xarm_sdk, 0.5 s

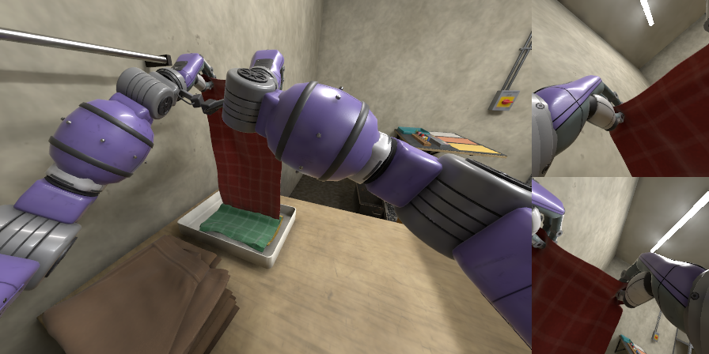R 697 63 455, 92 -9 -38, 38 -4 92, 0, tips 14 48 121, 25 50 125, 4 55 126, -12 47 122. L 756 236 463, 92 -10 -38, -38 4 -92, 0, tips 14 -49 120, 22 -55 125, 4 -54 126, -13 -48 122. Base. Head 7 26. Camera 203 11 447, 89 11 -44, 12 -99 0
right.set_servo_cartesian([696.7, 62.6, 455.5, 112.5, -0.2, 84.1])
right.set_gripper_position(0)
right.move_thumb(13.8, 47.8, 120.9)
right.move_index(24.6, 49.6, 124.7)
right.move_middle(4.1, 54.5, 126.3)
right.move_ring(-12.4, 47.2, 121.5)
left.set_servo_cartesian([756.2, 236.0, 463.1, -112.4, -0.1, -96.0])
left.set_gripper_position(0)
left.move_thumb(13.7, -49.2, 120.2)
left.move_index(22.2, -54.8, 124.9)
left.move_middle(3.7, -53.9, 126.1)
left.move_ring(-12.9, -47.8, 121.8)
base.move(0.0, 0.0, 0.0)
head.move(6.8, 25.8)

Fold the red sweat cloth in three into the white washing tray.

right.set_servo_cartesian([664.0, 73.2, 437.2, 115.0, -0.2, 83.6])
right.move_thumb(18.6, 67.4, 110.3)
right.move_index(19.3, 34.9, 116.8)
right.move_middle(4.8, 43.0, 120.6)
left.set_servo_cartesian([721.8, 247.6, 443.7, -115.5, 0.1, -96.2])
left.move_thumb(18.3, -66.8, 111.0)
left.move_index(19.8, -38.3, 117.3)
left.move_middle(5.0, -44.3, 120.4)
base.move(-0.1, 0.0, 0.0)
